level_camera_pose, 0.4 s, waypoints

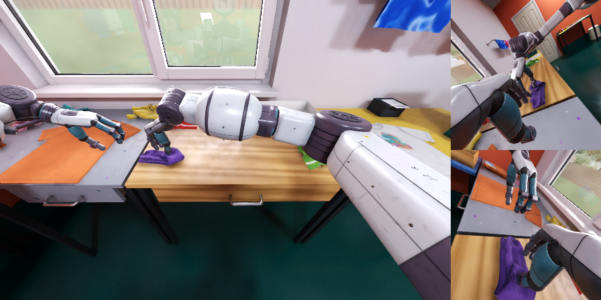R -268 424 480, -3 100 2, -81 -4 58, 43, tips 21 26 153, 30 89 155, 6 89 155. L -455 374 459, 33 94 7, -92 34 -20, 60, tips 21 -18 153, 29 -98 155, 5 -98 155. Base. Head 0 42. Camera 1220, 0 67 74, 100 0 0
R433606370497600502419496558043t500500500i500500500m500500500 L386593365533594507408534480060t500500500i500500500m500500500 B500500500 E500500

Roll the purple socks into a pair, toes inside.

R432606371483598511420480557043t500501500 L386593365532594507408533481061 E498501
